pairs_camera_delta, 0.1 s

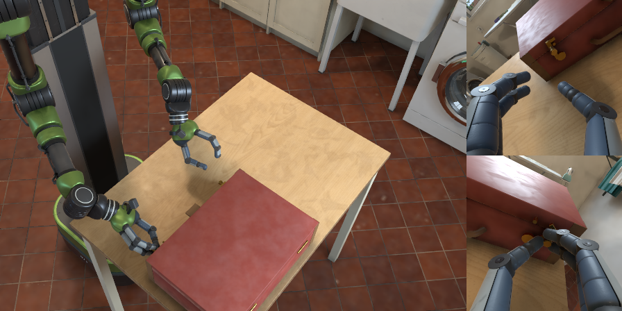R -222 253 1370, 74 66 -14, -44 31 -84, 1, tips 0 -9 145, 12 7 145, -12 12 147. L -73 12 1536, 68 73 1, -72 66 20, 39, tips 0 29 145, 12 -28 147, -12 -28 147. Base. Camera 1323, 5 -62 -79

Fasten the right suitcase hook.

R: position x=+4 y=-6 z=+0 rotation rx=+2.1 ry=+2.1 rz=-0.9 grip=-1 thumb thumb_x=+0 thumb_y=+6 thumb_z=-2 index index_x=+0 index_y=-1 index_z=-1 middle middle_x=+0 middle_y=-8 middle_z=-3 | L: position x=+0 y=+0 z=+0 grip=+1 thumb thumb_x=+0 thumb_y=+0 thumb_z=+0 index index_x=+0 index_y=+1 index_z=+0 middle middle_x=+0 middle_y=+0 middle_z=+0 | base forward=+0 left=+0 turn_left=+0.0
